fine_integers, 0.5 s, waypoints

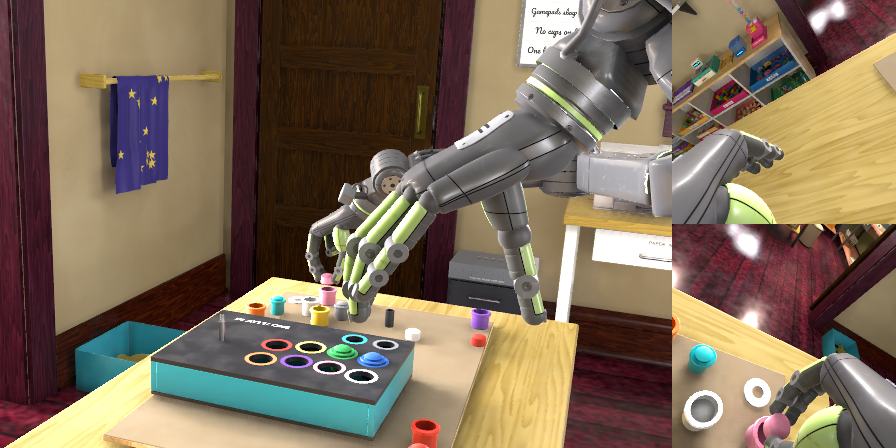R 564 -536 64, 0 1 -100, 86 -50 0, 16, tips 15 33 124, 23 64 125, 6 63 125, -10 42 56, -22 41 51. L 422 266 293, 0 0 -100, -100 0 0, 96, tips 15 12 123, 21 -106 124, 4 -106 125, -13 -107 122, -28 -104 102. Base. Camera 469 773 461, 6 -97 -23, -100 -8 5
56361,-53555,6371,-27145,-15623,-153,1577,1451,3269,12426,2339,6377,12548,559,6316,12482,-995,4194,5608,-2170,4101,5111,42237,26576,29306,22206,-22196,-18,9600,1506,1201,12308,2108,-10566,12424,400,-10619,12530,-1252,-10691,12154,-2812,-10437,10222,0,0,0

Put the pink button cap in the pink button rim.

56163,-53588,5335,-27157,-15619,-150,87,1601,4672,12016,2262,5657,12331,548,5647,12210,-1045,4135,5661,-2109,4062,5128,42291,26578,29283,22205,-22193,-8,9600,1506,1201,12308,2108,-10566,12424,400,-10619,12530,-1252,-10691,12154,-2812,-10437,10222,2,-5,0
